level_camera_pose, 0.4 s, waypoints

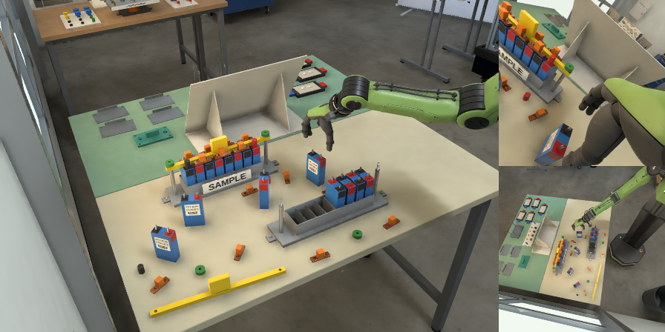R 170 724 1078, 1 100 4, -59 -3 81, 74, tips 16 2 125, 23 91 125, 7 91 126, -10 40 66. Base. Camera 879, -3 60 80, 100 4 0
R542681520501600504441497581074t500500500i500500500m500500500r500500500 B500500500

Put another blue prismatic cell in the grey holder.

R542698520500600500439500579074i500501500r500500499
